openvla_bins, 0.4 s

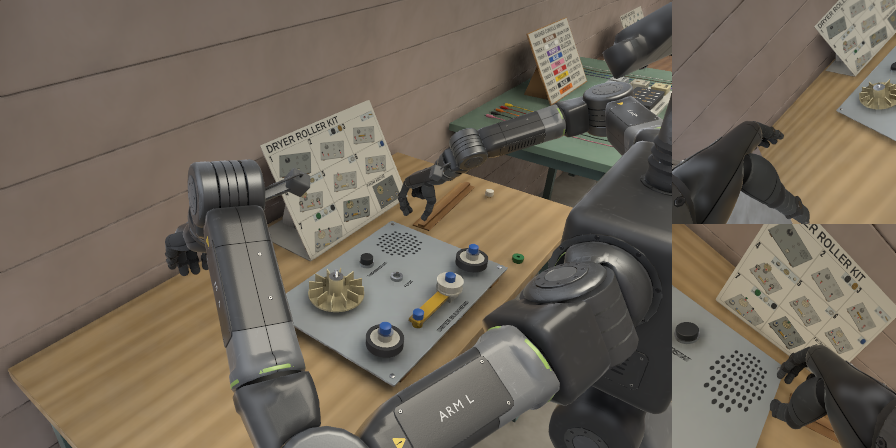R 200 -28 1349, -1 85 52, -78 -34 53, 31, tips 15 25 124, 24 71 125, 6 71 125, -10 40 66, -22 39 60. L -164 84 762, 1 85 53, 58 42 -70, 96, tips 15 12 123, 21 -106 124, 4 -106 125, -13 -107 122, -28 -104 102. Base. Camera 774, -1 -85 -52

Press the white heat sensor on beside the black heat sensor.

180 104 173 128 144 136 92 128 128 128 128 128 128 128 128 128 128 128 128 128 128 128 128 128 128 128 128 128 255 128 128 128 128 128 128 128 128 128 128 128 128 128 128 128 128 128 128
